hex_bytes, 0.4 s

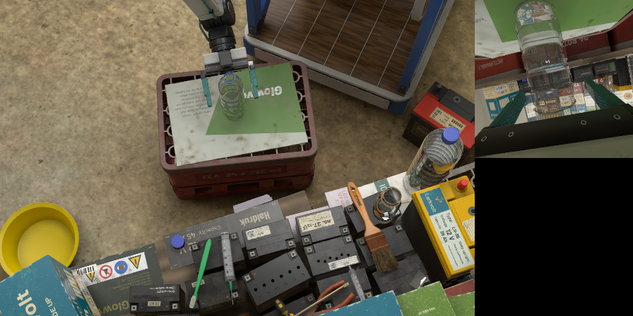R -106 1534 748, 16 31 -94, 99 0 17, 110. Camera 1577, -6 93 35, 100 6 0

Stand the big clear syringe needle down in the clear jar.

3E78026AC800800800000
